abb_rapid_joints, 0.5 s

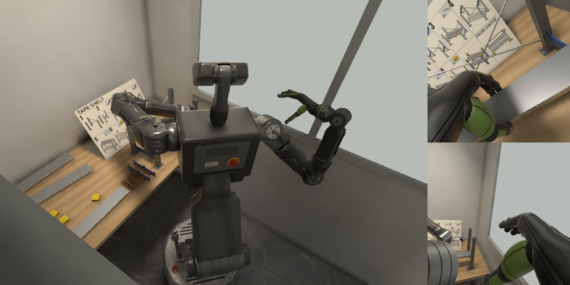R joints 155 139 -63 135 144 -95 27, 120 -319 1246, 40 65 -64, 81 6 58, 96, tips 15 -12 123, 21 106 124, 4 106 125, -13 107 122, -28 104 102. L joints 83 28 -110 111 48 -97 135, 445 142 878, 0 1 -100, -71 -71 0, 52, tips 15 -14 124, 24 -81 125, 6 -81 125, -10 -43 56, -22 -42 51. Torso joints 457. Base. Camera -661 221 1863, 69 -22 -69, -23 -97 8
T_ROB_R: MoveAbsJ [155.3,138.7,-63.2,135.1,143.8,-94.8,26.8], vmax, fine, tool0;
T_ROB_R: g_MoveTo 96.0;
T_ROB_R: Set_thumb [14.9,-12.1,123.0];
T_ROB_R: Set_index [21.1,105.7,124.2];
T_ROB_R: Set_middle [4.0,106.3,125.3];
T_ROB_R: Set_ring [-12.5,106.7,121.6];
T_ROB_R: Set_little [-28.2,104.4,102.2];
T_ROB_L: MoveAbsJ [83.0,28.1,-109.8,111.3,48.4,-97.3,134.6], vmax, fine, tool0;
T_ROB_L: g_MoveTo 52.0;
T_ROB_L: Set_thumb [14.9,-14.0,124.3];
T_ROB_L: Set_index [24.1,-80.9,125.3];
T_ROB_L: Set_middle [6.4,-81.1,125.4];
T_ROB_L: Set_ring [-10.1,-42.7,55.7];
T_ROB_L: Set_little [-21.7,-41.6,51.0];
Set_torso [456.7];
Set_base [0.0,0.0,0.0];

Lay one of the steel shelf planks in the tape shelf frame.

T_ROB_R: Set_thumb [14.9,-12.0,123.1];
T_ROB_R: Set_index [21.1,105.6,124.2];
T_ROB_L: MoveAbsJ [81.5,27.0,-110.1,110.0,47.9,-97.3,135.4], vmax, fine, tool0;
T_ROB_L: g_MoveTo 36.8;
T_ROB_L: Set_thumb [17.9,-44.0,117.3];
T_ROB_L: Set_index [22.8,-66.0,123.3];
T_ROB_L: Set_middle [5.5,-66.7,122.2];
T_ROB_L: Set_ring [-10.6,-42.4,55.9];
T_ROB_L: Set_little [-21.3,-41.6,51.1];
